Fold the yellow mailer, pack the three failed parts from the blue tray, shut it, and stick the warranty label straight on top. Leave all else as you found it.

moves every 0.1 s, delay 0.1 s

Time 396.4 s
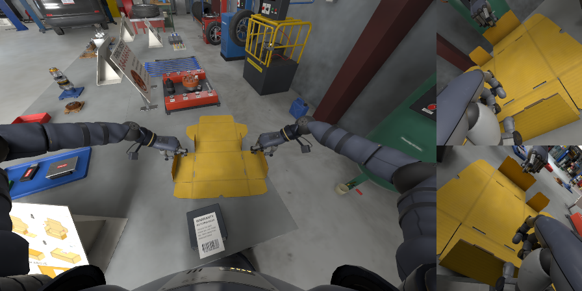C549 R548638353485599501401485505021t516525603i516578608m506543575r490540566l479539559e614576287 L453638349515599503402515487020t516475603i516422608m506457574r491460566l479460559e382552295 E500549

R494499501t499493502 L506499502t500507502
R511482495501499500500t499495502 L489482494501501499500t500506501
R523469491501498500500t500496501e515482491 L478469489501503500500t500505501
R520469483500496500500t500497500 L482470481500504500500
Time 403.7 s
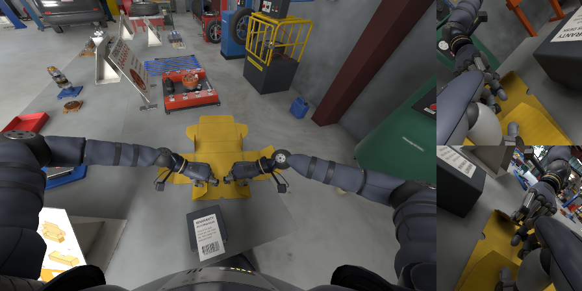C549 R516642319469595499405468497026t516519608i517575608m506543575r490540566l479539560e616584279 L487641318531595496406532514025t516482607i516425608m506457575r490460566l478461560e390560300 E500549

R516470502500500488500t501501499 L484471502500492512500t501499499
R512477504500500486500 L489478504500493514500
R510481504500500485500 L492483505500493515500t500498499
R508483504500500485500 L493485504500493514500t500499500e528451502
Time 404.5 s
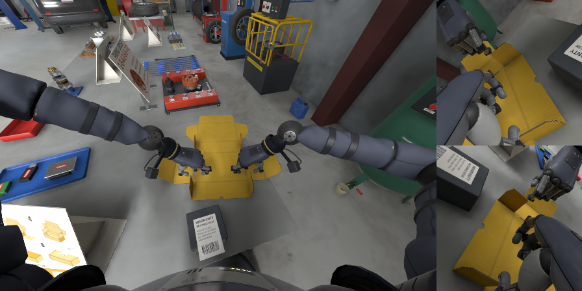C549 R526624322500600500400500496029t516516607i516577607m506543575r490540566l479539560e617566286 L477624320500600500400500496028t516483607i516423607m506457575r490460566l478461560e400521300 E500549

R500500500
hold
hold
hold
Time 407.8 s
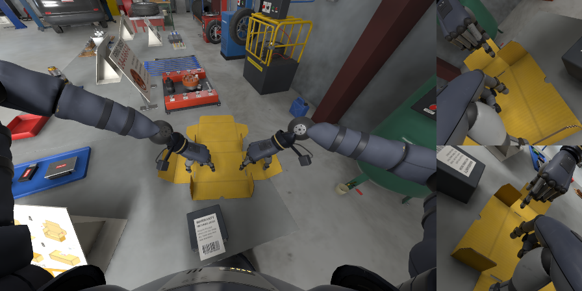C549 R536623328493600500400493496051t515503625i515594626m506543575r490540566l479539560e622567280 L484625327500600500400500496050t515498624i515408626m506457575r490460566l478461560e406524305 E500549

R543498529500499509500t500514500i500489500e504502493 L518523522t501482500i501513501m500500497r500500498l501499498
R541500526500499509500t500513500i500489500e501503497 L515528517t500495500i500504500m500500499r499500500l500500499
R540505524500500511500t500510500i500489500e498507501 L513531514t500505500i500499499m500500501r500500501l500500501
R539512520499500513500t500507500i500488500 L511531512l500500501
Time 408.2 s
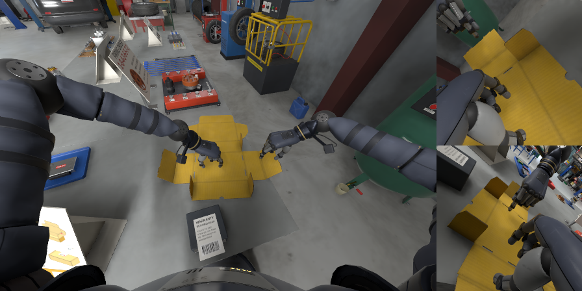C549 R555623340478598499402478496029t515518625i515581626m506543575r490540566l479539560e624569276 L492635337500600500400500497033t515485625i515417626m506457573r490460565l479461559e415535312 E500549

R538518515499500515500t500501500i500494500 L507528509
R531521510499500514500t500502500i500494500 L504522505t500503500
R521522507500500512500t501508498i501490498m500500499r500500499l500500499 L502516502
R507521504500500508500t500502500i500497500r499500500l500499500 L501513500
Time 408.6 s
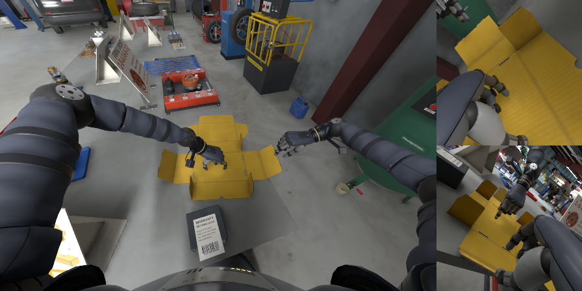C549 R570629347458591498410458497019t515523625i515571626m506543575r490540566l479539560e620576278 L496647341500600500400500497046t515495625i515411625m506457574r490460566l479461560e419546315 E500549

R493519501e490517504 L500511500
R485517500r500500501 L500511500
R483518499m500500501 L498514499i500499500
R488514501 L498517499t499497500
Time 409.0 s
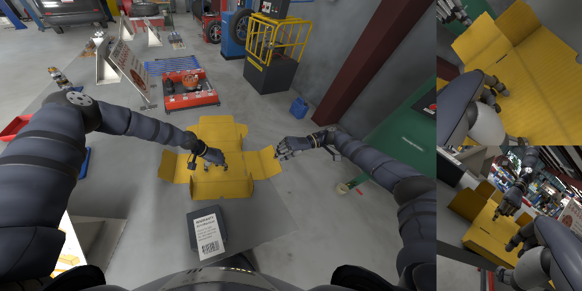C549 R569637348451587498413451497015t515526624i515568626m506543574r490540566l478539560e616583281 L497650342500600501400500496048t516498624i515412625m506457574r490460566l479461560e421549316 E500549

R494508502l500501500 Li500497500
Lt499495500
Li500496501
Rt500506500i500494500 Lt499494501
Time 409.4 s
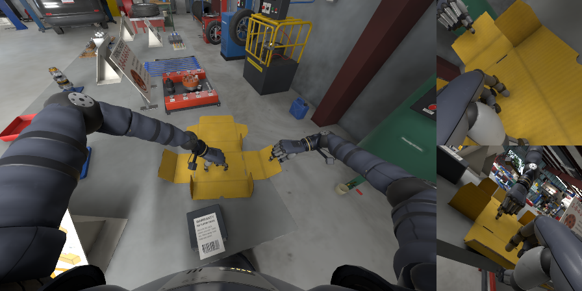C549 R566641348451587498413451496015t515526625i515568626m506543575r490540566l478539560e615585282 L497650343501600501400501496049t515499624i515413625m506457574r490460566l479461560e421550317 E500549

Lt499494501i500495501
Rt500506500i500494500 L497517499499500501500t499493501
Rt500505500i501493500
Rt500505500i501494500 Lt499495501i499496500
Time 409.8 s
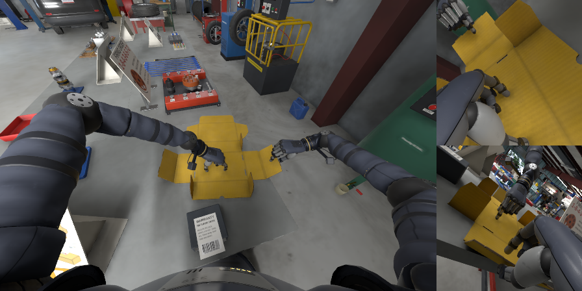C549 R566641348451587498413451496007t515531625i515563626m506543575r490540566l478539560e615585282 L497650343501600501400501496048t515498624i515412626m506457574r490460566l479461560e420550317 E500549

Rt500505500i501493500 Lt500491501i500504500m500500499r500500499l500500499
Rt500505500i501493500 Lt500485500i500511499m500500497r500500497l500500497
Rt500506499i501494499 Lt501477499i501518499l501500497
Rt499506499 Lt501476499i501519499m500500497r500500497
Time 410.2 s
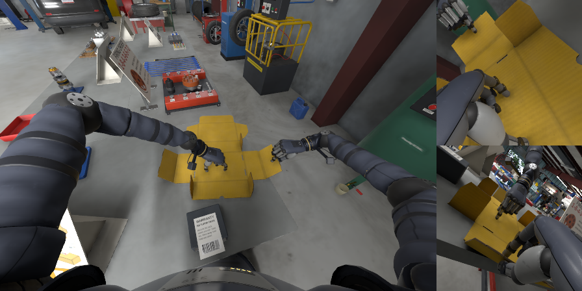C549 R566641348451587498413451496000t515536625i516555626m506543575r490540566l478539560e615585282 L497650343501600501400501496048t515498624i515413626m506457573r491460565l479461559e421550317 E500549

Rt500509497i501490497m500500499r500500499 Lt501480500i501514500m500500497r500500497l501499498
Rt503525489i505474487m500500497r500500497l501500498 Lt500486500i500509500m500500497l500500498
Rt506538478i509460474 Lt500491500i500506500m500500497r500500497l500500498
Rt507541474i510458470m500500497r500500497l501500497 Lt500493500i500503500m500500497r499500497l500500498
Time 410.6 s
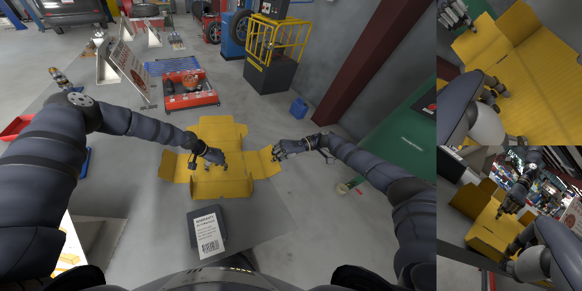C549 R566641348451587498413451496000t515539624i516552626m506543573r490540565l478539559e615585282 L497650343501600501400501496045t515495624i515414626m507457569r491460562l479460555e421550317 E500549

Rt507542474m500500497r500500497 Lt500495500i500502500m500500497
Rt506542474m500500497r500500497l501500497 Lt500496500i500501500m500499499r499498499l500499499
Ri510458470m500500497r500500497 Lt500497500i500500501m500499501r500498501l500499501
Rm500500497r500500497l500500498 Lt500498501m500500503r500499502l500500502
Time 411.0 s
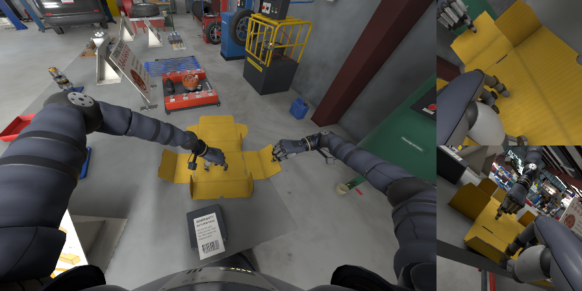C549 R566641348451587498413451497000t515540624i517552625m507543570r490540561l479539556e615585282 L497650343501600501400501496045t515495624i515414625m507456566r490460559l479460553e421550317 E500549

R497498503500500498500t506541475m500500497l500500498 Li500499501m500500503r500500503l500501503
R490491502500500494500m500500497r500501498l500500498 Lt500499501i500499500m500500503
R481484502500500489500 Lm500500503r500500502l501501502
R474480502500500485500t506540475m500501497r499501498l500501498 Lr500500502
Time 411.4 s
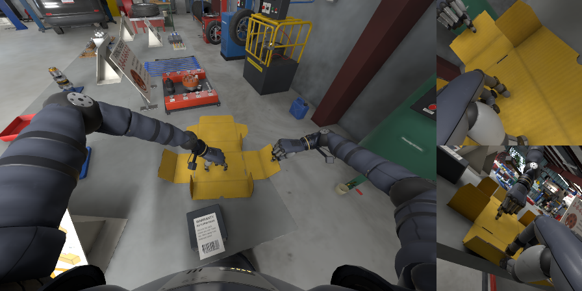C549 R564639348454589498411454497000t515541624i517552626m507543566r491540559l479540553e616584281 L497650343501600501400501496045t515495624i515414626m507456569r490459562l478460556e421550317 E500549

R471480502501500483500 Li500498500
R473481502501500483500e501477511 Lm500500501l500500501
R476481502500500484500t506538477i510456469m500501499r500502499l500501499
R477481502500500484500 Lr500500501
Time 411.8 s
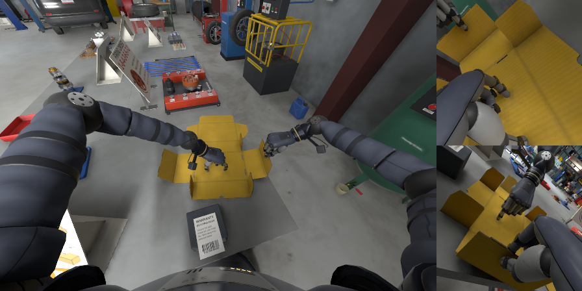C549 R554630348478597499403478496000t515542623i516553626m507544563r490541557l479541552e618575283 L497650343501600501400501496045t515495624i515414625m506456572r490459564l479461557e421549317 E500549

R478482502501500486500
R479483502500500490500
R479486502500500495500 Lt500499500m500500501
R478489502500499498500 Li500498500
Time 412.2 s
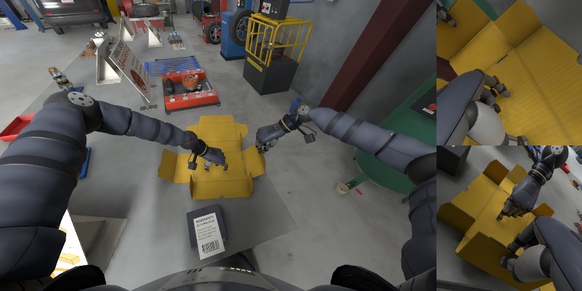C549 R545622348499600500400499497000t515543623i517553626m507545563r490542556l478541551e615567289 L497650343501600501400501496045t515495624i515414625m506456572r490459564l478461558e421549317 E500549

R482493502
R491498503
R505503504499500502500
R522508504499500505500
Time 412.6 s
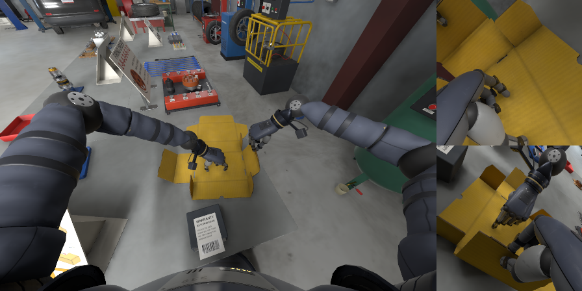C549 R539618347501600501400501496000t515543623i517553626m507545563r490542556l478541551e613566292 L497650343501600501400501496045t515495624i515414625m506456573r490459564l478461558e421549317 E500549

R534514505499500509500e516507480
R539520505499500512500t506536478i511455468r500501500
R531517505499500510500t503520491i505474488
R515509504t499500500i500499500r500499500
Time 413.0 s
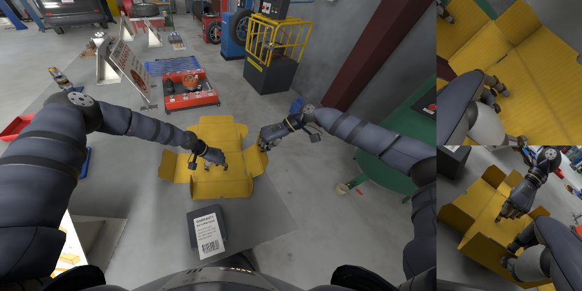C549 R550623348489599500401489496000t515543623i516554626m507545563r490543556l478541551e618569285 L497650343501600501400501496045t515495624i515414625m506456573r490459564l478461558e421549317 E500549

Rt500499500i500502500r500499500 L496517499
Rt500498500i500503500
Rt500498499i500504499
R500502503t500494499i498513500m500499503r500499502l500499501
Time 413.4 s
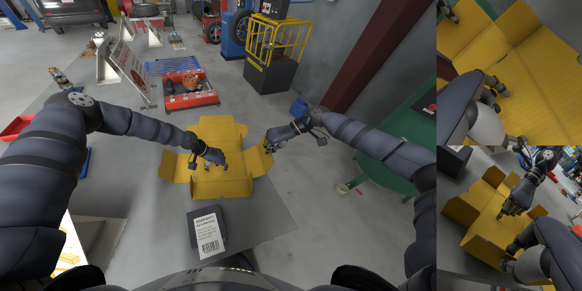C549 R554625348485599500401485496000t515539624i516554626m507545562r490542556l478541551e619571284 L497650343501600501400501496045t515495624i515414625m506456573r490459564l478461558e421550317 E500549

Rt500492500m500499506r500497503l501497503
Ri499506499m500499504r500499506l501498505
Ri500499499m500499507
Rr500500504
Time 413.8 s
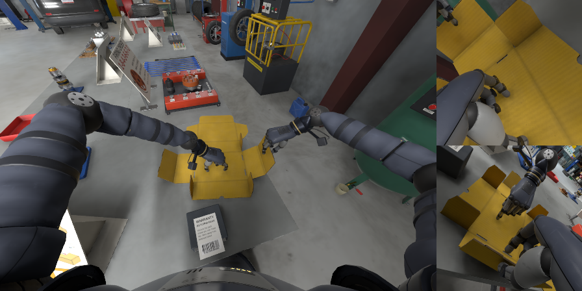C549 R554625348485599500401485496009t515531624i515565626m507544567r490540559l479539554e619571284 L497650343501600501400501496045t516495624i516414625m506456573r490459564l478461558e421550317 E500549

R502494502500500501500t500497500i500501500m500500505l500501503
R507480502499500502500r500500502
R504476497499500500500m499500502r500500502l500500503
R492483486500500497500
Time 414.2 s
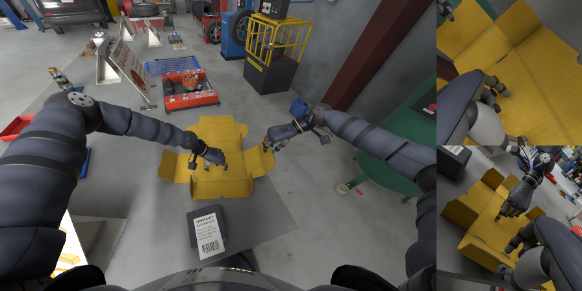C549 R555620348484599500401484496011t515528624i515565625m507544573r490540564l479540558e620569283 L497650343501600501400501496045t516495624i516414625m506456573r490459564l478461558e421550317 E500549

R479494475500500495500t500501500r500500502
R471501469500500493500e506491494
R468508466500500493500
R470513465500500494500
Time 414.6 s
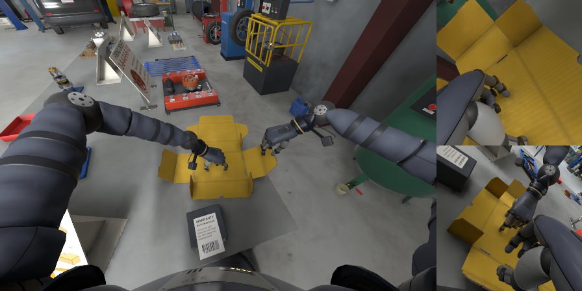C549 R548616337491600500400491496011t515528624i515565625m506543574r490540566l479539559e623565280 L497650343501600501400501496045t516496624i516414625m506456573r490459564l478461558e421550317 E500549

R472518464499500495500
R473520465499500496500
R479517474
R490509489
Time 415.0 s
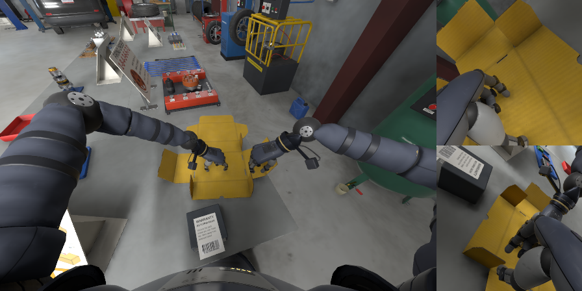C549 R536622321500600500400500496011t515529624i515565625m506543574r490540566l479539559e623566279 L497650343501600501400501496045t516495624i516414625m506456573r490459564l478461558e421549317 E500549

hold
R500501503
hold
R500505503t500501500i500498499
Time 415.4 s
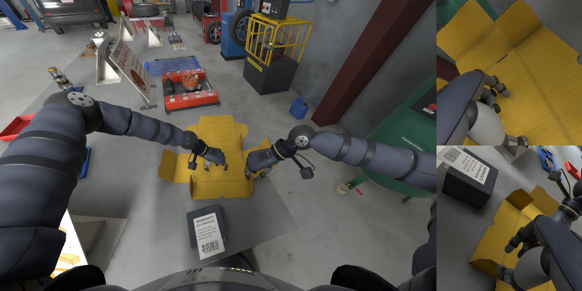C549 R533624317500600500400500496011t515529624i515565625m506543574r490540566l479539559e623567279 L497650343501600501400501496045t516495624i516414625m506456573r490459564l478461558e421549317 E500549

R500512503t501507499i501492498m500500499r500500498l500500499
R501517503t500502500i500498500m500501500r499500500l501500500
R501519503t501507498i501493498m500500498r500500498l500500499e498504501
R501519502t499497501i499504501m500500501r500500501l500500501e498503501
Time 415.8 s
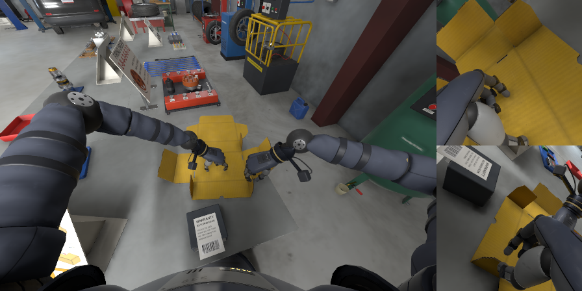C549 R533629317500600500400500496005t516532624i516561625m506544573r490540565l479539559e622569279 L497650343501600501400501496045t516495624i516414625m506456573r490459564l478461558e421549317 E500549

R500517502
R500514502
R500508503
Rt500499500
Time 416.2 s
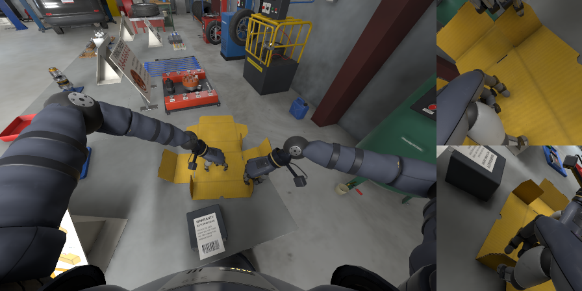C549 R533636317500600500400500496009t515530624i515563625m506543574r490540566l478539560e622571280 L497650343501600501400501496045t516495624i516414625m506456573r490459564l478461558e421550317 E500549

hold
Rt500506500i500496500
Rt500505500
Rt500505500i500496500
Rt500505500i500496500
